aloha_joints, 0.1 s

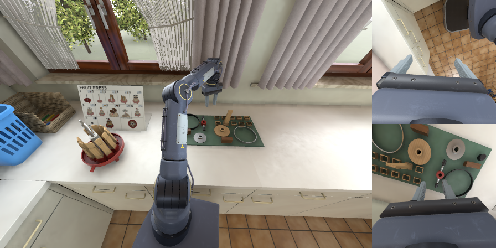R joints 77 34 -52 45 28 98 125, -33 -729 191, -9 14 -99, 84 54 0, 42. L joints -16 21 12 59 -23 109 -82, 451 162 383, -1 0 -100, -97 26 1, 110. Torso joints 583. Base. Head -78 46. Camera -12 -81 664, 14 -68 -72, -98 -21 0
[-0.286, 0.372, 0.216, 1.030, -0.401, 1.901, -1.439, 1.00, 1.342, 0.590, -0.913, 0.782, 0.488, 1.702, 2.181, 0.38, 0.583, 0.000, 0.000, 0.000, -1.361, 0.804]

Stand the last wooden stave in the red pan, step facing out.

[-0.288, 0.373, 0.216, 1.029, -0.402, 1.901, -1.437, 1.00, 1.542, 0.627, -0.886, 0.750, 0.643, 1.658, 2.286, 0.38, 0.583, 0.000, 0.000, 0.000, -1.361, 0.804]
